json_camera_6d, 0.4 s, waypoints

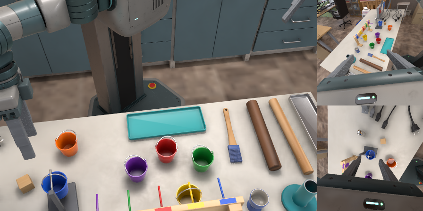R -301 86 747, 7 80 59, -26 -56 79, 70. L 384 -194 819, -61 78 16, -62 -59 51, 128. Camera 881, 0 -62 -79
{"right": {"position": [-0.301, 0.086, 0.747], "rotation": [-0.962, 0.212, -0.171, -0.263, -0.555, 0.789], "gripper": 0.070}, "left": {"position": [0.384, -0.194, 0.819], "rotation": [-0.495, -0.209, -0.843, -0.622, -0.592, 0.512], "gripper": 0.128}}

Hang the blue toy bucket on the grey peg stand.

{"right": {"position": [-0.301, 0.081, 0.745], "rotation": [-0.962, 0.211, -0.172, -0.263, -0.559, 0.787], "gripper": 0.070}, "left": {"position": [0.384, -0.194, 0.819], "rotation": [-0.495, -0.210, -0.843, -0.622, -0.592, 0.513], "gripper": 0.128}}
